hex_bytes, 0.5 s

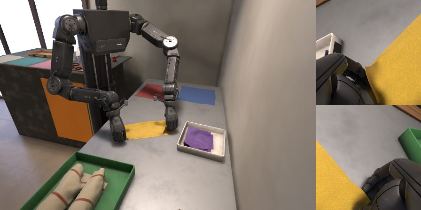R -164 563 701, 2 98 20, 44 17 -88, 23, tips 13 22 105, 18 57 105, 3 57 105, -10 57 102, -23 59 92. L 69 562 796, -3 98 22, -16 -22 96, 30, tips 13 -18 104, 17 -60 105, 4 -61 105, -11 -61 102, -23 -63 92. Base. Camera 1383, 1 48 88, 100 -3 0

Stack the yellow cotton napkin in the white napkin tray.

7ED8397697968087F2B8C8008008008008008008008008008008008008008008007D176475B86F7F97FD9E2800800800800800800800800800800800800800800800800800800
